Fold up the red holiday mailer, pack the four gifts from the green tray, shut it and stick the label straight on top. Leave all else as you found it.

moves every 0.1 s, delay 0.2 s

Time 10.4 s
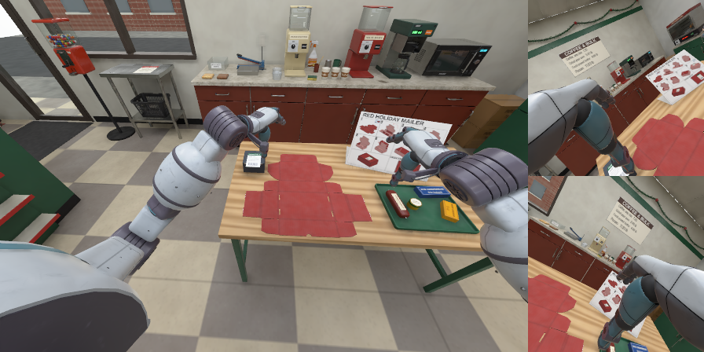C545 R602595360509587549515450585119t521486652i530630654m506630655e650605221 L507595394525587543457550425119t521514652i530370654m506370654e405632306 E520545

B512470528
B511471527
B510472526
B509474525
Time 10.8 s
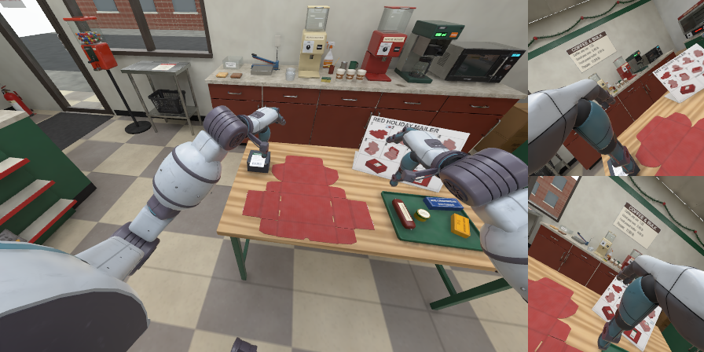C545 R602595360509587549515450585119t521486652i530630654m506630655e650605220 L507595394525587543457550425119t521514652i530370654m506370654e405632306 E520545

B509475524
B509476522
B508478521
B507479519
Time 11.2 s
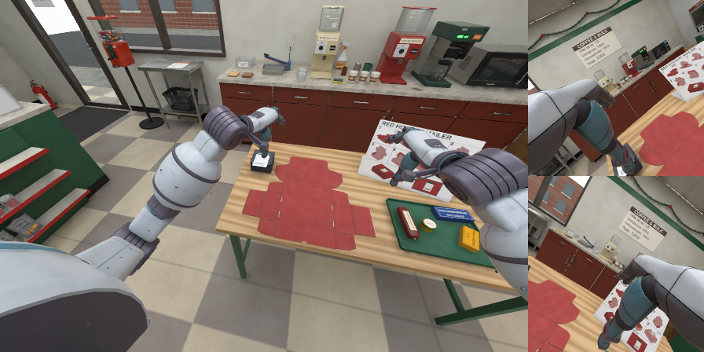C545 R602595360509587549515450585119t521486652i530630654m506630655e650605220 L507595394525587543457550425119t521514652i530370654m506370654e405632306 E520545

B507481518
B507482517
B506484516
B505485514
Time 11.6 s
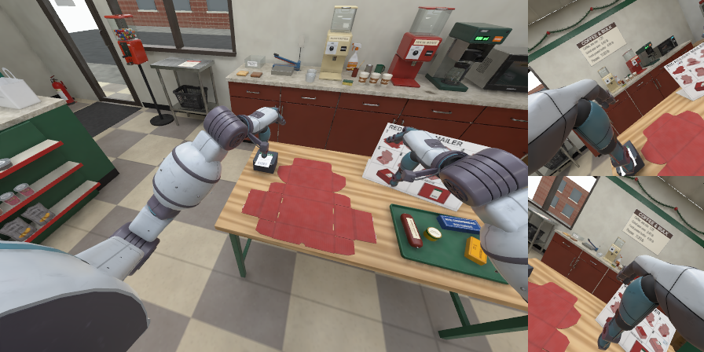C545 R602595360509587549515450585119t521486652i530630654m506630655e649605220 L507595394525587543457550425119t521514652i530370654m506370654e404632306 E520545

B504487512
B504489510
B503490509
B503492508
